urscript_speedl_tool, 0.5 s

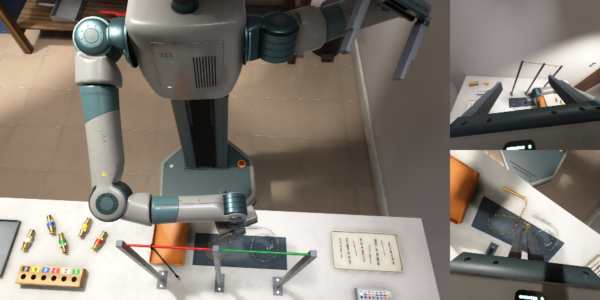R 43 1172 303, 7 100 -4, 94 -5 35, 12. L 304 520 489, -35 49 -80, -90 -41 14, 128. Camera 1247, 0 88 48, 100 0 0

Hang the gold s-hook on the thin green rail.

speedl(in_tool([0.020, -0.018, -0.228, -0.19, -0.23, -0.28]), a=5) # right
rq_move(239) # right
speedl(in_tool([0.000, 0.000, 0.000, 0.00, 0.00, 0.00]), a=5) # left
rq_move(0) # left
